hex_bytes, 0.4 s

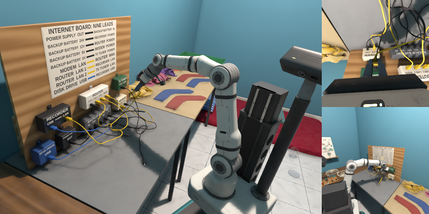R -88 501 1145, -53 83 18, -35 -1 -94, 14. Base. Camera 1457, 5 47 88, 100 -10 0

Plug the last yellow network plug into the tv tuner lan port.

7446888A68617F4897FFF800800800
